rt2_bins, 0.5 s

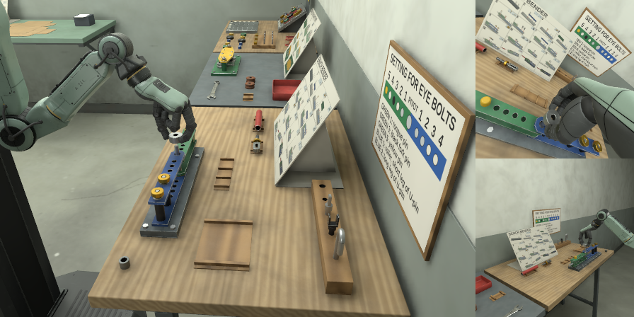R 475 61 154, 0 0 -100, 99 -15 0, 30, tips 19 32 149, 31 82 150, 7 81 149, -13 52 67. Base. Camera 750 -856 626, -10 86 -50, 99 11 -1

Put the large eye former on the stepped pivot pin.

0 128 128 123 129 129 128 221 128 128 128 128 128 128 128 128 128 128 128 128 128 128 128
